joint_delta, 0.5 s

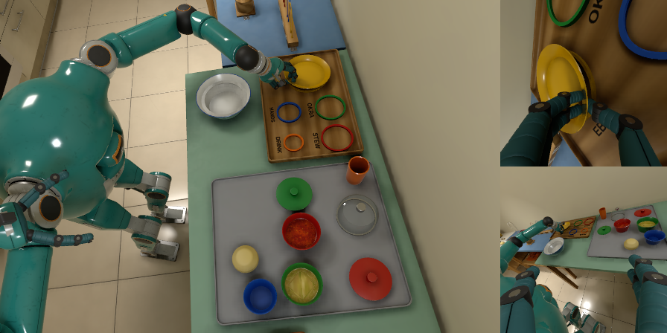R joints 41 81 85 143 -46 97 -31, 244 -250 1125, 65 58 -50, 49 -82 -30, 126, tips 0 -75 146, 12 74 147, -12 74 147. L joints 83 71 -47 98 -136 86 -101, 660 369 833, 52 35 -78, -64 -45 -62, 0, tips 0 8 143, 12 -8 146, -12 -8 146. Torso joints 352. Base. Camera 710 -449 1761, -14 44 -88, 99 12 -10

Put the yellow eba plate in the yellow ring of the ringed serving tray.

L499503502496504495495500t500479487i500521488m500524487
